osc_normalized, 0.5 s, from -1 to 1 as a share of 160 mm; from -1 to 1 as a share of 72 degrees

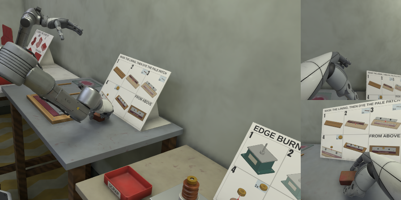R 644 -308 25, -5 61 -79, 100 8 0, 33, tips 13 17 135, 16 85 136, 6 47 80, -11 43 71. L 639 111 347, 41 -73 -56, -91 -31 -26, 104, tips 9 10 133, 25 -112 135, 7 -113 135, -11 -113 131. Camera 199 -1450 558, 51 79 -34, 86 -51 9

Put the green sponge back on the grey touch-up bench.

[0.014, -0.141, 0.327, 0.000, 0.000, 0.000, 0.37, 0.000, 0.000, 0.000, 0.000, 0.000, 0.000, 0.000, 0.000, 0.000, 0.000, 0.000, 0.000, 0.002, 0.001, -0.001, 0.000, 0.000, 0.000, -1.00, 0.000, 0.000, 0.000, 0.000, 0.000, 0.000, 0.000, 0.000, 0.000, 0.000, 0.000, 0.000]
